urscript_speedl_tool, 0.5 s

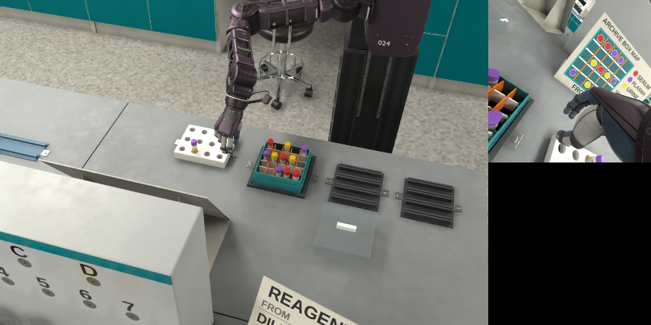R -40 1061 1096, -1 100 1, -44 0 -90, 28, tips 12 19 104, 20 59 105, 6 60 105, -8 33 55, -18 33 50. Base. Camera 1158, 0 72 70, 100 1 0

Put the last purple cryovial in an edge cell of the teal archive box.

speedl(in_tool([-0.203, 0.009, 0.017, 0.01, 0.02, 0.23]), a=5)
rq_move(167)
set_thumb([0.000, 0.000, 0.000])
set_index([0.000, 0.000, 0.000])
set_middle([0.000, 0.000, 0.000])
set_ring([0.000, 0.000, 0.000])
set_little([0.000, 0.000, 0.000])
set_base([0.000, 0.000, 0.000])
